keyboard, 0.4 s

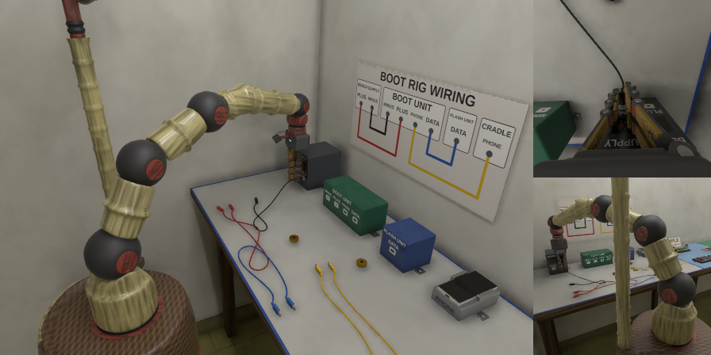R 100 648 1286, -1 100 0, -42 0 91, 10. Base. Camera 1529, -1 45 89, 100 2 0

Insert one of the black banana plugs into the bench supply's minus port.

> d9 r1 w4 i1 l1 x10
